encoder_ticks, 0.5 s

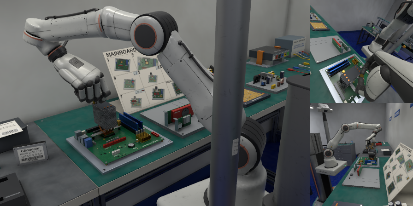R joints -34 34 63 -82 160 111, 537 231 148, 16 -15 -98, -82 -58 -4, 1, tips 25 50 154, 26 82 156, 9 64 89, -15 61 80, -31 59 72. Torso joints 423. Base. Camera -427 494 534, 82 -43 -38, -48 -88 -4
1658,2438,2767,1113,3866,3312,1,25,50,154,26,82,156,9,64,89,-15,61,80,-31,59,72,423,0,0,2048

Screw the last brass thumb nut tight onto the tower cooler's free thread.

1658,2534,2773,1306,3697,3531,0,26,56,151,27,76,154,9,64,89,-15,61,79,-31,59,72,423,0,0,2048
